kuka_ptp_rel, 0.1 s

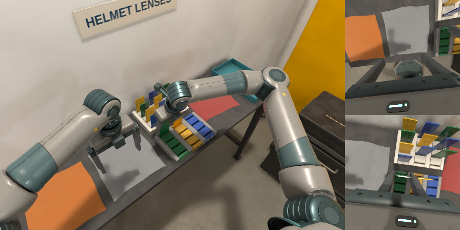R joints 104 42 -93 110 -97 85 -111, 651 -203 113, 34 -1 -94, -1 -100 0, 51. L joints 109 20 -87 94 -72 98 -104, 577 41 188, 0 0 -100, 0 -100 0, 128. Torso joints 564. Base. Camera 195 137 829, 50 -42 -76, -64 -77 1

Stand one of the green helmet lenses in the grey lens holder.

R: PTP_REL {A1 -0.21, A2 -0.01, A3 -0.09, A4 0.04, A5 -0.23, A6 -0.15, A7 0.08}
R: GRIP(46.7)
